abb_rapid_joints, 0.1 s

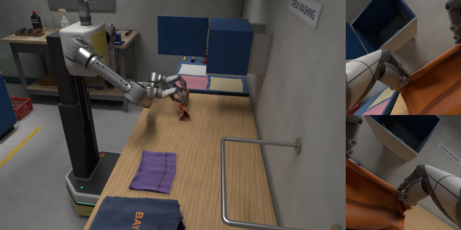R joints 58 20 -106 90 -29 -89 122, 629 59 923, 73 6 -68, 68 6 73, 2, tips 16 37 134, 26 55 136, 1 56 138, -11 51 131. L joints -6 7 -12 103 -44 -19 49, 617 250 924, 73 3 -68, -68 -3 -73, 0, tips 16 -38 134, 25 -52 135, 6 -54 136, -11 -51 131. Torso joints 825. Base. Camera 802 -1524 1749, -13 85 -51, 99 15 1
T_ROB_R: MoveAbsJ [58.3,19.6,-105.7,89.7,-28.7,-88.6,121.7], vmax, fine, tool0;
T_ROB_R: g_MoveTo 2.0;
T_ROB_R: Set_thumb [16.4,37.5,133.6];
T_ROB_R: Set_index [25.6,55.5,136.1];
T_ROB_R: Set_middle [1.4,55.9,137.5];
T_ROB_R: Set_ring [-11.5,50.6,131.4];
T_ROB_L: MoveAbsJ [-5.6,6.5,-12.1,103.2,-43.7,-19.1,48.9], vmax, fine, tool0;
T_ROB_L: g_MoveTo 0.0;
T_ROB_L: Set_thumb [16.4,-37.8,134.3];
T_ROB_L: Set_index [25.3,-52.3,135.1];
T_ROB_L: Set_middle [6.0,-53.9,135.7];
T_ROB_L: Set_ring [-11.1,-51.0,131.1];
Set_torso [824.7];
Set_base [0.0,0.0,0.0];

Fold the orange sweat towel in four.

T_ROB_R: MoveAbsJ [58.3,19.2,-105.0,87.0,-27.1,-85.1,122.1], vmax, fine, tool0;
T_ROB_R: g_MoveTo 0.0;
T_ROB_R: Set_thumb [20.3,71.4,118.8];
T_ROB_R: Set_index [18.6,32.2,125.0];
T_ROB_R: Set_middle [5.8,41.2,129.5];
T_ROB_R: Set_ring [-11.4,51.7,131.8];
T_ROB_L: MoveAbsJ [-3.3,7.8,-12.9,100.8,-41.5,-21.2,48.8], vmax, fine, tool0;
T_ROB_L: Set_thumb [20.9,-72.6,117.9];
T_ROB_L: Set_index [19.1,-32.6,125.4];
T_ROB_L: Set_middle [5.5,-43.0,129.6];
T_ROB_L: Set_ring [-11.1,-51.8,130.9];
Set_base [-0.1,0.0,0.0];
